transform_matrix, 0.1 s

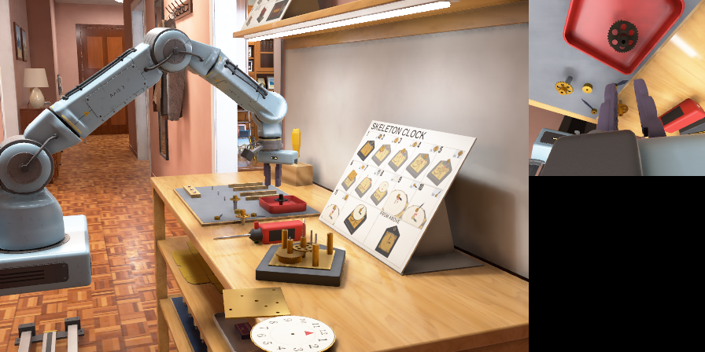R 664 117 97, 1 0 -100, 70 -72 0, 19. Base. Camera 171 -1254 387, 32 93 -19, 94 -33 0
matrix: 0.719 0.695 0.007 0.664 0.695 -0.719 0.000 0.117 0.005 0.005 -1.000 0.097; gripper: 0.019
base: 0.000 0.000 0.000

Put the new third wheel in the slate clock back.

matrix: 0.718 0.696 0.003 0.616 0.696 -0.718 0.000 0.088 0.002 0.002 -1.000 0.094
